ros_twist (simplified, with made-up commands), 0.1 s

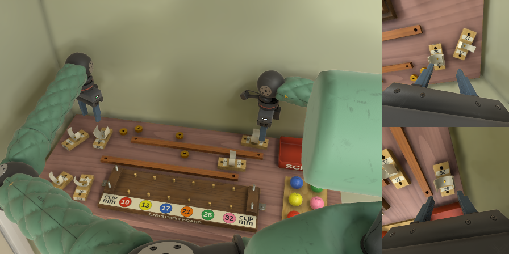R 853 -89 73, 0 0 -100, 94 -34 0, 56. L 946 524 113, -1 0 -100, 61 79 -1, 56. Base. Camera -149 223 1022, 74 -4 -67, -6 -100 -1

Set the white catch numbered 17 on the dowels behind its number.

right_twist: {linear: {x: 0.000, y: 0.000, z: 0.000}, angular: {x: 0.00, y: 0.00, z: 0.00}}
right_gripper: {position: 0.056}
left_twist: {linear: {x: 0.024, y: 0.181, z: -0.134}, angular: {x: 0.02, y: -0.01, z: -0.29}}
left_gripper: {position: 0.056}
cmd_vel: {linear: {x: 0.000, y: 0.000}, angular: {z: 0.00}}
